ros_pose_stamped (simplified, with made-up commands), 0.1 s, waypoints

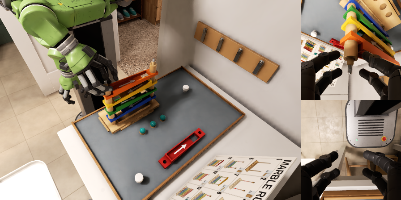R 134 -186 799, -9 0 -100, 0 100 0, 44, tips 18 -30 146, 18 30 147, -18 30 146, -18 -30 147. L 345 -123 1011, 49 41 -77, -64 77 0, 38, tips 18 27 147, 18 -27 147, -18 -24 146, -18 24 146. Base. Camera 751 -303 1446, -48 44 -76, 62 78 6
right_pose: {position: {x: 0.1336, y: -0.1858, z: 0.7991}, orientation: {x: -0.002, y: -0.999, z: -0.002, w: 0.044}}
right_gripper: {position: 0.0436}
right_thumb: {thumb_x: 0.0182, thumb_y: -0.0297, thumb_z: 0.1465}
right_index: {index_x: 0.0184, index_y: 0.0299, index_z: 0.1466}
right_middle: {middle_x: -0.0184, middle_y: 0.0298, middle_z: 0.1463}
right_ring: {ring_x: -0.0184, ring_y: -0.0297, ring_z: 0.1467}
left_pose: {position: {x: 0.3454, y: -0.1230, z: 1.0110}, orientation: {x: -0.321, y: 0.885, z: 0.114, w: 0.318}}
left_gripper: {position: 0.0381}
left_thumb: {thumb_x: 0.0182, thumb_y: 0.0270, thumb_z: 0.1469}
left_index: {index_x: 0.0184, index_y: -0.0271, index_z: 0.1466}
left_middle: {middle_x: -0.0184, middle_y: -0.0239, middle_z: 0.1457}
left_ring: {ring_x: -0.0184, ring_y: 0.0242, ring_z: 0.1458}
base: {forward: 0.0000, left: 0.0000, turn_left: 0.000}

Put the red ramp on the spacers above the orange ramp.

right_pose: {position: {x: 0.1340, y: -0.1857, z: 0.7993}, orientation: {x: 0.001, y: -0.999, z: -0.001, w: 0.040}}
right_gripper: {position: 0.0437}
right_thumb: {thumb_x: 0.0182, thumb_y: -0.0298, thumb_z: 0.1465}
right_index: {index_x: 0.0184, index_y: 0.0300, index_z: 0.1466}
right_middle: {middle_x: -0.0184, middle_y: 0.0294, middle_z: 0.1462}
right_ring: {ring_x: -0.0184, ring_y: -0.0298, ring_z: 0.1467}
left_pose: {position: {x: 0.3459, y: -0.1232, z: 1.0103}, orientation: {x: -0.322, y: 0.882, z: 0.117, w: 0.322}}
left_gripper: {position: 0.0386}
left_thumb: {thumb_x: 0.0182, thumb_y: 0.0274, thumb_z: 0.1465}
left_index: {index_x: 0.0184, index_y: -0.0276, index_z: 0.1465}
left_middle: {middle_x: -0.0184, middle_y: -0.0261, middle_z: 0.1463}
left_ring: {ring_x: -0.0184, ring_y: 0.0269, ring_z: 0.1468}
base: {forward: -0.0002, left: -0.0001, turn_left: 0.000}
